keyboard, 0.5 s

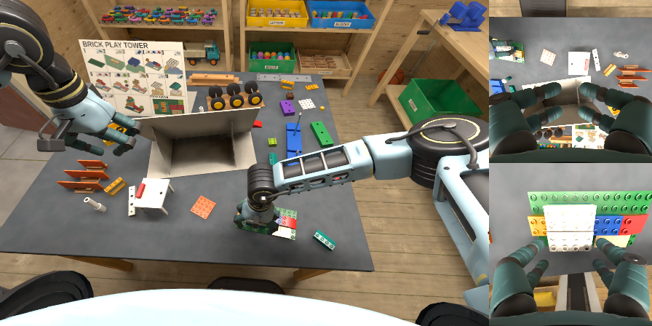R 36 609 192, -2 100 -8, 98 0 -20, 73, tips 18 -44 131, 19 44 131, -19 44 131, -19 -44 131. L -264 334 258, 3 100 1, -100 2 5, 21, tips 19 19 109, 19 -19 109, -19 -19 109, -19 19 109. Base. Head 4 56. Camera 1467, 0 83 56, 100 0 0

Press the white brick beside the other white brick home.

R> r12 x22 thumb 0 13 0 index 0 -11 0 middle 0 -12 0 ring 0 13 0
